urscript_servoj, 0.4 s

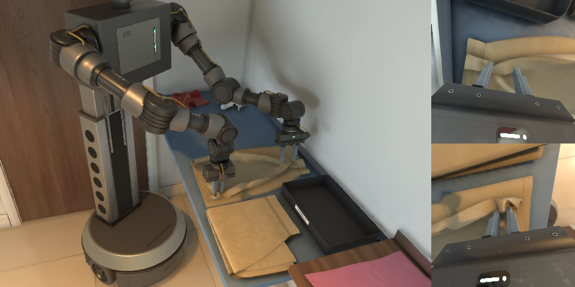R joints 74 2 -105 61 -69 -7 5, 549 -57 18, 0 0 -100, -56 -83 0, 15. L joints 45 -1 10 53 -27 -90 -16, 693 239 67, 14 -11 -98, -60 -80 1, 44. Torso joints 800. Base. Camera 1089 -931 924, -45 70 -56, 82 57 5
servoj([1.2858, 0.0263, -1.8320, 1.0632, -1.1963, -0.1218, 0.0789]) # right
rq_move(221) # right
servoj([0.7899, -0.0097, 0.1705, 0.9168, -0.4780, -1.5752, -0.2828]) # left
rq_move(154) # left
set_torso([0.800])
set_base([0.000, 0.000, 0.0000])

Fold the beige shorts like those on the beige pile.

servoj([1.2861, 0.0085, -1.8352, 1.0300, -1.1948, -0.1096, 0.0663]) # right
rq_move(238) # right
set_base([0.000, 0.000, -0.0004])
